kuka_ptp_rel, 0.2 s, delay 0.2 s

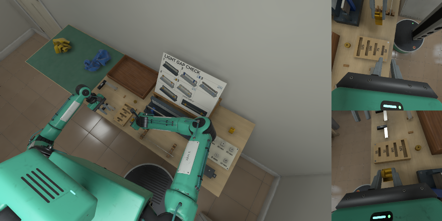R joints 74 2 -122 87 48 -18 -146, 459 206 945, 7 66 -75, 99 -13 -3, 28. L joints 0 45 -2 104 73 -97 94, 438 385 996, -9 -44 -89, -98 19 0, 24. Torso joints 867. Base. Camera 220 -218 2022, 33 21 -92, 40 -91 -6

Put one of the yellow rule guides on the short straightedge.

R: PTP_REL {A1 -2.47, A2 2.12, A3 4.62, A4 1.64, A5 -5.97, A6 -7.39, A7 7.14}
R: GRIP(0.0)
